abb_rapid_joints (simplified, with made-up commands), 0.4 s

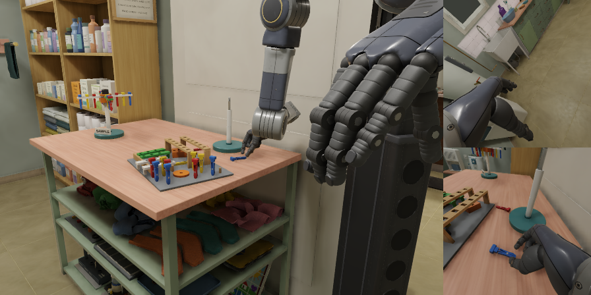R joints 63 5 65 80 42 -77 -45, 55 -549 827, 49 8 -87, 16 -99 0, 10, tips 15 29 125, 15 65 126, 6 44 71, -10 41 64, -21 39 59. L joints -59 -55 116 127 77 -93 -6, 284 406 1129, 0 0 -100, -100 0 0, 96, tips 15 12 123, 21 -106 124, 4 -106 125, -13 -107 122, -28 -104 102. Torso joints 699. Base. Camera 486 626 1215, -26 -92 -28, -96 27 0
T_ROB_R: MoveAbsJ [63.2,4.9,64.6,80.0,42.2,-77.2,-45.2], v10, fine, tool0;
T_ROB_R: g_MoveTo 9.7;
T_ROB_R: Set_thumb [14.9,29.5,124.5];
T_ROB_R: Set_index [15.2,64.7,125.6];
T_ROB_R: Set_middle [6.1,43.7,71.3];
T_ROB_R: Set_ring [-9.8,40.7,64.2];
T_ROB_R: Set_little [-21.2,38.8,58.6];
T_ROB_L: MoveAbsJ [-59.4,-55.5,116.3,127.5,77.5,-92.7,-5.8], v10, fine, tool0;
T_ROB_L: g_MoveTo 96.0;
T_ROB_L: Set_thumb [15.0,12.0,123.1];
T_ROB_L: Set_index [21.1,-105.6,124.2];
T_ROB_L: Set_middle [4.0,-106.2,125.3];
T_ROB_L: Set_ring [-12.6,-106.9,121.5];
T_ROB_L: Set_little [-28.2,-104.3,102.2];
Set_torso [699.1];
Set_base [0.0,0.0,0.0];

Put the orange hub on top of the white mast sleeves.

T_ROB_R: MoveAbsJ [64.5,6.7,63.9,80.1,45.2,-80.8,-55.7], v60, fine, tool0;
T_ROB_R: g_MoveTo 10.6;
T_ROB_R: Set_thumb [14.9,28.6,124.2];
T_ROB_R: Set_index [14.9,65.0,125.6];
T_ROB_R: Set_middle [6.2,43.7,73.3];
T_ROB_R: Set_ring [-9.8,40.7,65.5];
T_ROB_R: Set_little [-21.2,38.8,59.7];
